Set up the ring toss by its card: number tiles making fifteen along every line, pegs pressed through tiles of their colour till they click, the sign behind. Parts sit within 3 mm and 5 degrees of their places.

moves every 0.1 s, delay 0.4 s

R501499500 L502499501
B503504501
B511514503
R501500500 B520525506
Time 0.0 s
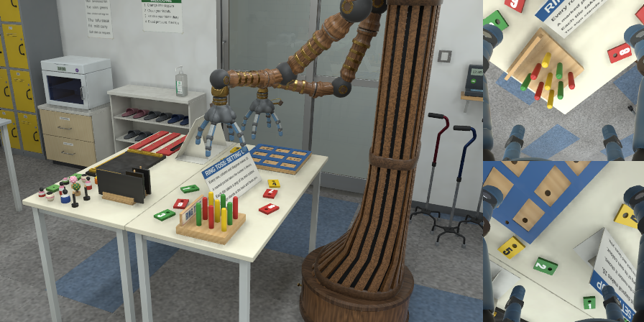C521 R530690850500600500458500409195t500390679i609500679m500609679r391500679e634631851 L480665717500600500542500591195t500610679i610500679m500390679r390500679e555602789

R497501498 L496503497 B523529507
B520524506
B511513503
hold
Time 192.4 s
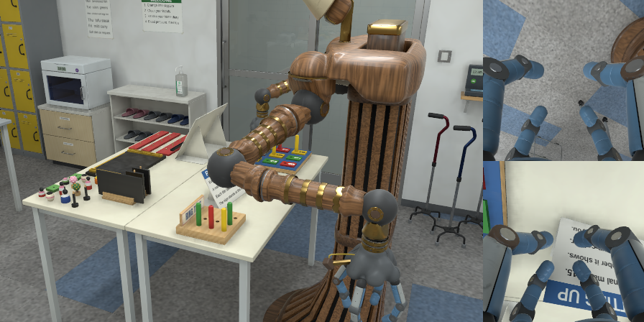C521 R527705806500600500415501447046t500467679i533500679m500533679r467499679e614607850 L579690483500600500420500560080t500549679i549500679m500450679r450500679e492618540

R484500442e443517488
R485500442
R485499441
R485499442
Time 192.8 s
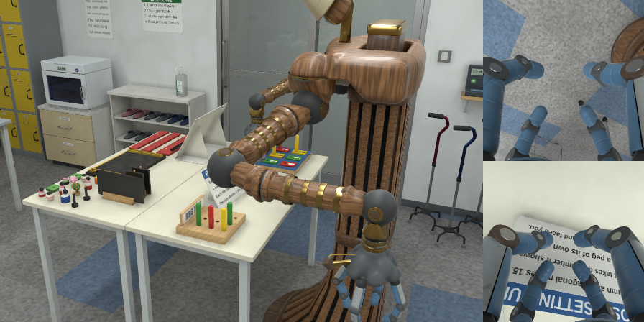C521 R519705780500600500415501447046t500467679i533500679m500533679r467499679e591614848 L579689483500600500420501560080t500549679i549500679m500450679r450500679e492618540

R485500442e441515470
R485500441e441512465
R485499442
R485499442
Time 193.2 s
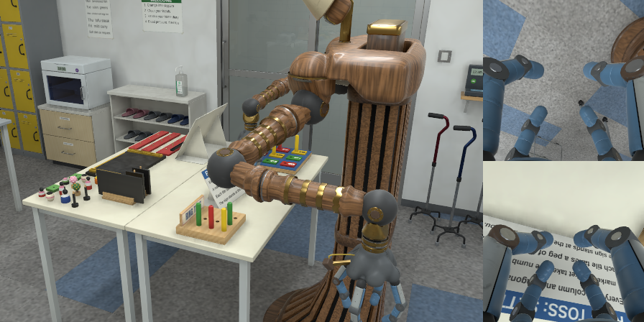C521 R511705754501600500415501447046t500467679i533500679m500533679r467499679e564622838 L579690483500600500420501560080t500549679i549500679m500450679r450500679e492618540

R485500442
R485500441e454508452
R485499442e457505449
R484499442e461505448
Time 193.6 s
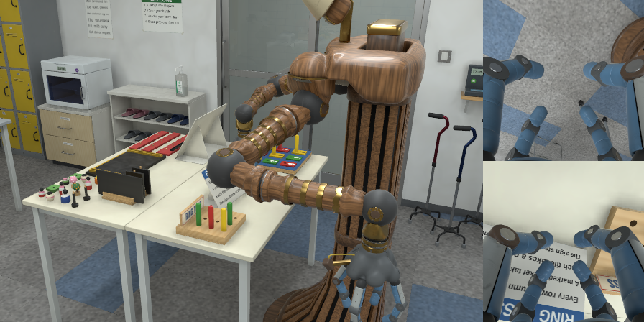C521 R504705728501600500415501447046t500467679i533500679m500533679r467499679e539628822 L579690483500600500420501560080t500549679i549500679m500450679r450500679e492618540

R485500445e467505450
R487499451e474503454
R491499463
R495499477
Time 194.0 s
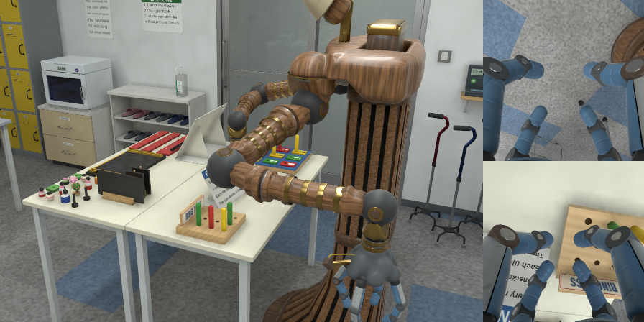C521 R496705702501600501415501447046t500467679i533500679m500533679r467499679e520631799 L579690483500600500420501560080t500549679i549500679m500450679r450500679e492618540

R497499489
R499499497
hold
hold
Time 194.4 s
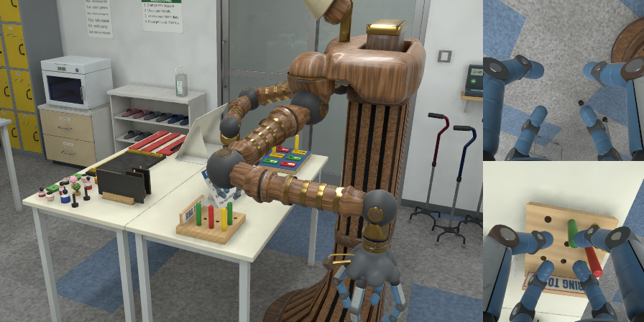C521 R491705682501600501415501447046t500467679i533500679m500533679r467499679e511632783 L579690483500600500420500560080t500549679i549500679m500450679r450500679e492618540

R501499500
R501506500t500505500i494500500m500494500r506501500
R501518500
R501526501500500501500t500505500i494500500m500494500r506500500
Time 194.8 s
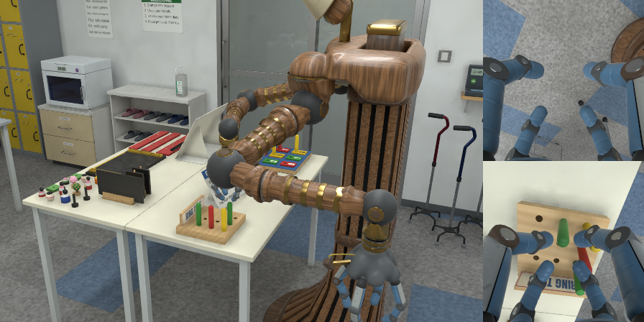C521 R490705680501600500415500447046t500467679i533500679m500533679r467499679e511632782 L579689483500600500420500560080t500549679i549500679m500450679r450500679e492618540

R502527501t500505500i494500499m500494499r506500499e503511497
R502520501t500505500i494500499m500494499r506500499e501507497
R502512501t500505500i494500500m500494500r506500500
R501506501t500505500i495500500m500495500r505500500
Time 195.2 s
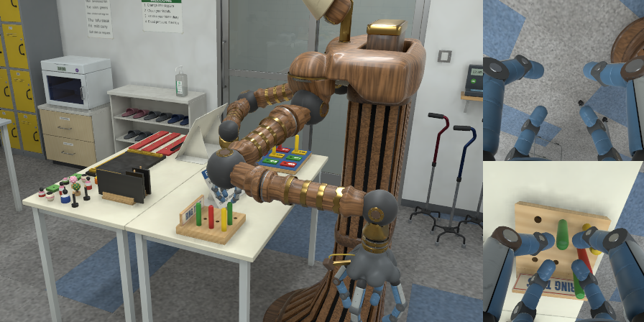C521 R490709680500600500415500447039t500471679i529500679m500529679r471500679e511634782 L579690483500600500420500560080t500549679i549500679m500450679r450500679e493618540

Rt500505500i495500500m500495500r505500500
Rt500505500i494500500m500494500r505500500
Rt500501499i499500499m500499499r501500499
Rt500508495i487500493m500488493r512500493
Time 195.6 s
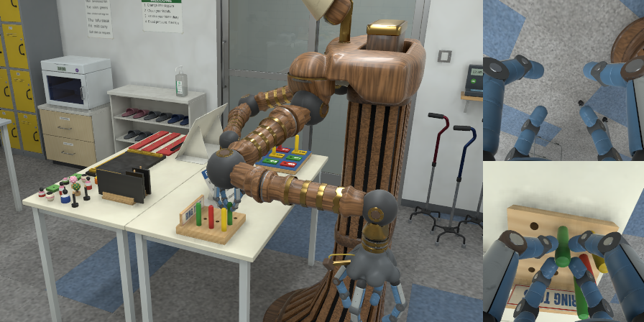C521 R490718680500600500415500447024t500478679i521500679m500522679r478500679e513638782 L579690483500600500420500560080t500549679i549500679m500450679r450500679e493618540

Rt500516490i476500485m500477485r524500485
Rt500522486i469500478m500470479r531500479
Rt500521487i470500479r530500480
Rm500471481
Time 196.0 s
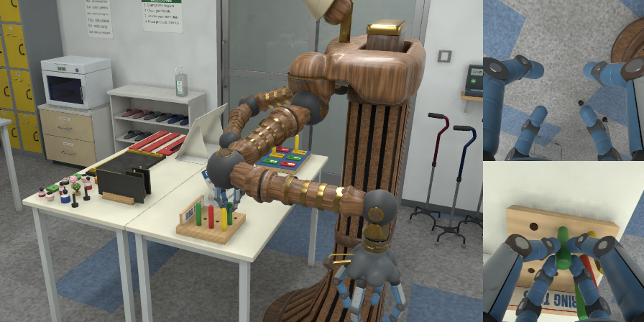C521 R490719680500600500415500447019t500480679i519500680m500519679r480500679e513638782 L579690483500600500420500560080t500549679i549500679m500450679r450500679e493618540

hold
R501495500i471499480
R501488500
R502479502
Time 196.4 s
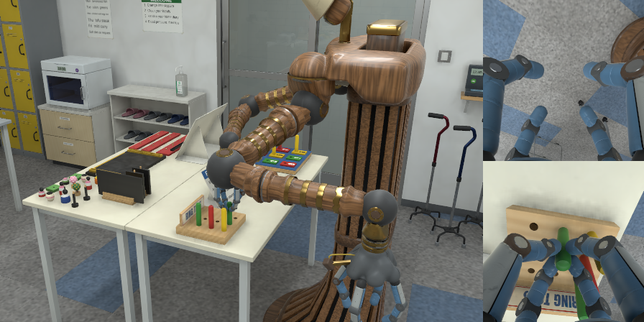C521 R490719680500600500415500447015t500482678i517500678m500517678r482500678e513639782 L579690483500600500420500560080t500549679i549500679m500450679r450500679e493618540

R502469503
R505469509e498484508
R509479520e504487517
R515489533e513493529
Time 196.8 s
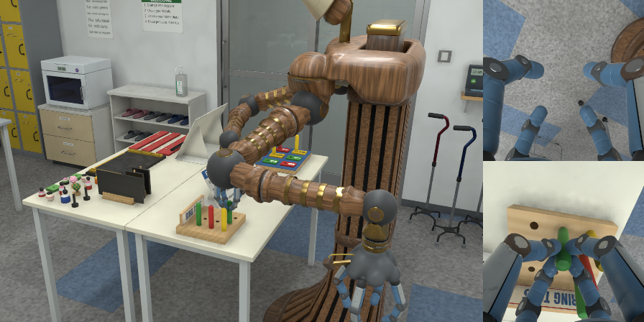C521 R490715680500600500415500447015t500482678i517500678m500517678r482500678e512637782 L579690483500600500420500560080t500549679i549500679m500450679r450500679e493618540

R520496546e522496541
R523499553e529497546
R524500556e535497549
R525499557e540495549
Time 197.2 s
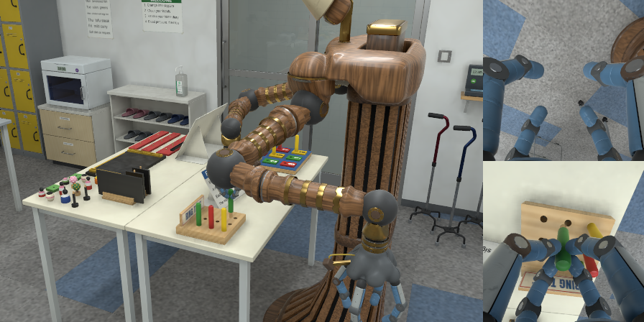C521 R492705684499600500415499447015t500482678i517500678m500517678r482500678e513632787 L579690483500600500420500560080t500549679i549500679m500450679r450500679e493618540

R525500558e544492547
R524500558e547489545
R524500557e551488543
R525500557e555487540
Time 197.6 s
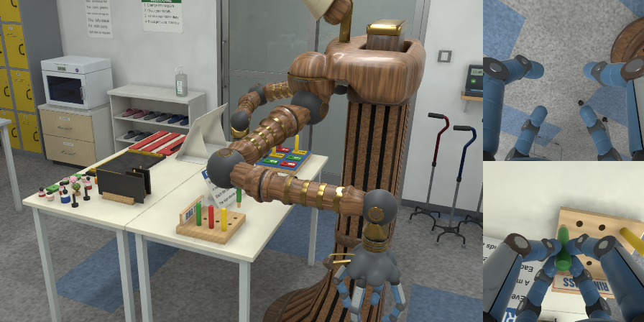C521 R502704709499600499415499447015t500482678i517500678m500517678r482500678e532630814 L579689483500600500420500560080t500549679i549500679m500450679r450500679e493618540

R525499558e559485536
R525499557e562483532
R525500557e564479528
R525500557e566478523
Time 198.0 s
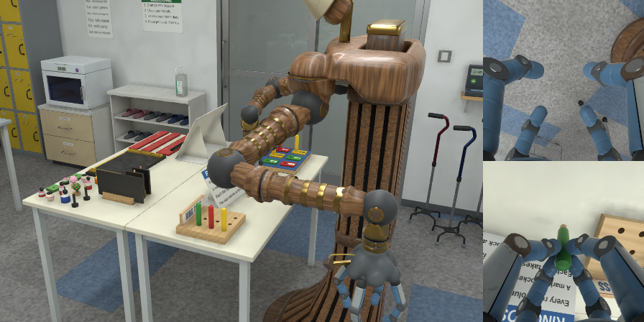C521 R513704734499600499415499447015t500482678i517500678m500517678r482500678e556625834 L579690483500600500420500560080t500549679i549500679m500450679r450500679e493618540

R525500558e566477517
R525499557
R525499557
R524500557
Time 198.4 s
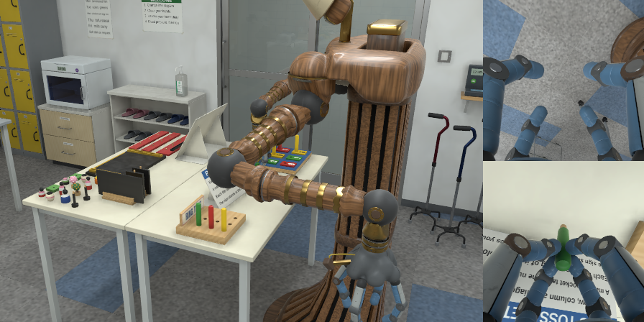C521 R524704760499600499415499447015t500482678i517500678m500517678r482500678e586616846 L579689483500600500420500560080t500549679i549500679m500450679r450500679e493618540

R524500557e558476498
R525499557e552475494
R525499557
R525500557
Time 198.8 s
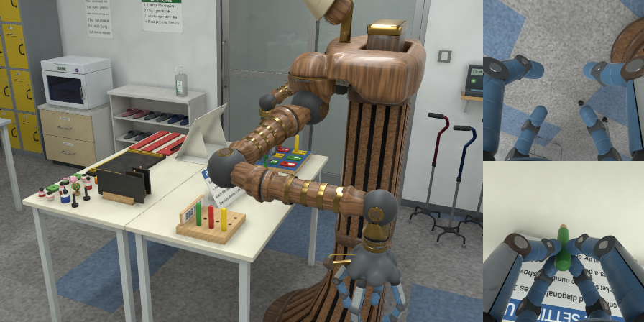C521 R535704785499600499415499447015t500482678i517500678m500517678r482500678e616607849 L579690483500600500420500560080t500549679i549500679m500450679r450500679e493618540

R524500558
R524499557
R524500557e530486489
R525500557e525488489
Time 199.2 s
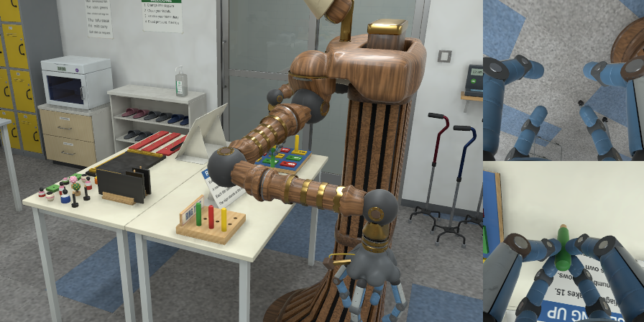C521 R545704810500600499415499447015t500482678i517500678m500517678r482500678e639598846 L579690483500600500420500560080t500549679i549500679m500450679r450500679e493618540

R525499557e522493490
R524499557e517495492
R524500557e512497494
R524502554i471498480m501472482r530500480e510501495
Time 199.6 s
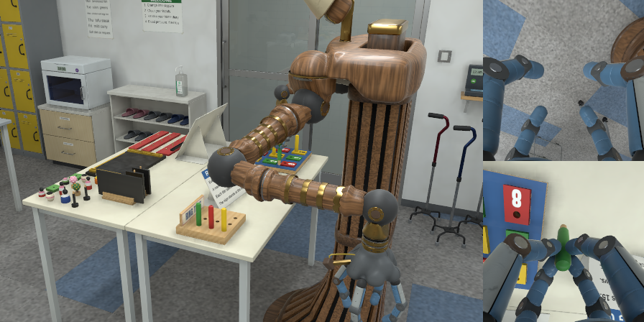C521 R556704835500600499415499447015t500482678i517500678m500517678r482500678e653592841 L579690483500600500420500560080t500549679i549500679m500450679r450500679e492619540

R523502551e506502497
R519503543
R514504531
R508504518
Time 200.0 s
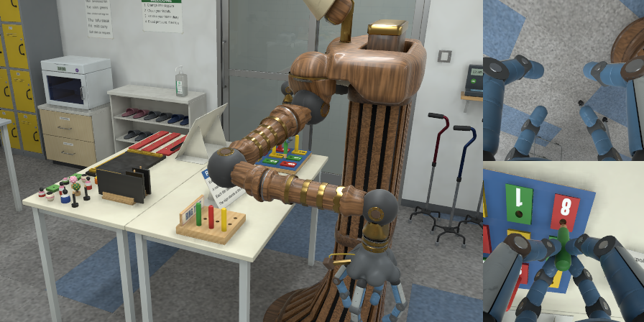C521 R567704860500600499415499447015t500482678i517500678m500517678r482500678e659591837 L579690483500600500420500560080t500549679i549500679m500450679r450500679e492618540

R504502507
R501501501
hold
hold
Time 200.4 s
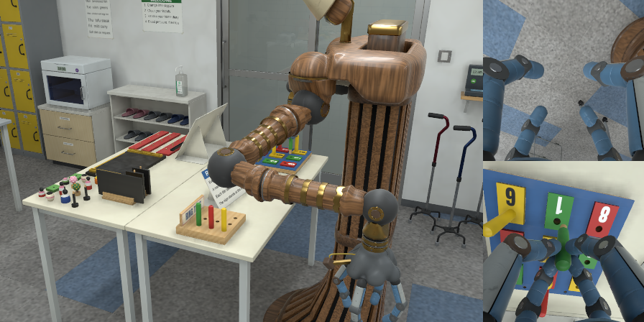C521 R574706877499600499415499447015t500482678i517500678m500517678r482500678e660594837 L579689484500600500420500560080t500549679i549500679m500450679r450500679e492618540

hold
R502505499
R502511499501500501500
R502512499
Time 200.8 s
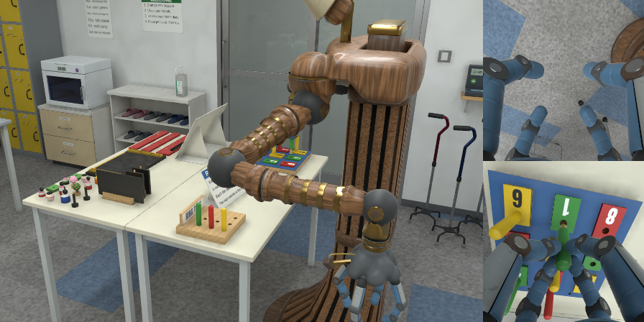C521 R574707878500600500415500447015t500482678i517500678m500517678r482500678e660594837 L579689483500600500420500560080t500549679i549500679m500450679r450500679e492618540

R502509499
R501507500
R501506500e498501501
hold
